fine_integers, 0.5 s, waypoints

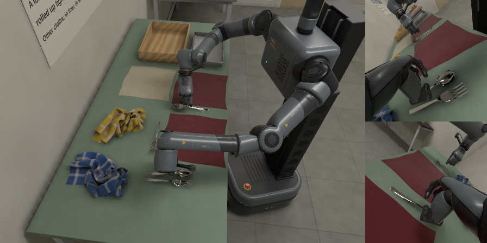R 491 -89 45, 0 0 -100, 25 97 0, 7, tips 17 30 108, 25 63 109, 6 44 75, -13 40 67. L 637 271 50, 1 0 -100, 22 98 0, 7, tips 17 -30 107, 25 -63 109, 6 -44 75, -13 -40 67. Base. Camera 729 864 963, -15 -66 -73, -98 21 1
49109,-8869,4459,-3882,-31166,-19,723,1690,2954,10786,2540,6275,10857,560,4379,7541,-1308,4004,6689,63669,27082,5048,3436,31131,-30,714,1746,-2973,10735,2542,-6295,10851,560,-4379,7463,-1311,-4025,6654,0,0,0

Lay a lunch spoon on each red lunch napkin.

49253,-8948,4393,-3883,-31166,-18,713,1685,2978,10782,2536,6336,10885,560,4309,7490,-1309,4006,6747,63248,27076,4699,3438,31131,-30,739,1756,-2898,10715,2531,-6272,10841,560,-4387,7461,-1314,-4032,6652,1,0,3
